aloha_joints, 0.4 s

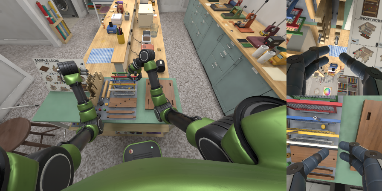R joints -12 30 103 43 -107 122, 604 -30 215, 16 6 -98, 0 -100 -6, 19, tips 0 -18 146, 12 17 147, -12 17 147. L joints 11 26 110 -23 -88 -104, 692 342 252, 62 -15 -77, 17 98 -5, 18, tips 0 18 145, 12 -17 146, -12 -17 146. Torso joints 648. Base. Camera 103 -10 779, 51 -9 -85, -17 -99 0
[0.185, 0.453, 1.917, -0.408, -1.542, -1.820, 0.15, 0.000, 0.018, 0.145, 0.012, -0.017, 0.146, -0.012, -0.017, 0.146, -0.215, 0.524, 1.805, 0.743, -1.871, 2.124, 0.15, 0.000, -0.018, 0.146, 0.012, 0.017, 0.147, -0.012, 0.017, 0.147, 0.648, 0.000, 0.000, 0.000]

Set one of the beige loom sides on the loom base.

[0.159, 0.437, 1.924, -0.428, -1.541, -1.800, 0.15, 0.000, 0.018, 0.145, 0.012, -0.018, 0.147, -0.012, -0.018, 0.147, -0.173, 0.503, 1.829, 0.750, -1.880, 2.133, 0.27, 0.000, -0.029, 0.146, 0.012, 0.028, 0.147, -0.012, 0.028, 0.147, 0.648, 0.000, 0.000, 0.000]
